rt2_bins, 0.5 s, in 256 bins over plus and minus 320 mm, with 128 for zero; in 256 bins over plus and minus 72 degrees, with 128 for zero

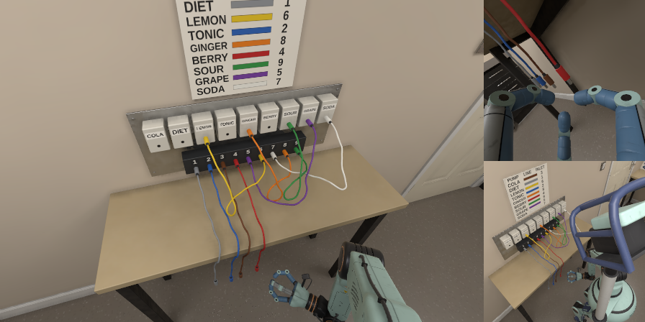R 326 -16 534, 70 71 -1, 30 -31 -90, 29, tips 0 -23 133, 19 12 133, -19 11 133. Base. Camera 52 187 1515, 69 -20 -69, -28 -96 0

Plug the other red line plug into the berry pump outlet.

0 139 138 143 123 127 128 202 128 128 128 128 128 128 128 128 128 128 128 128
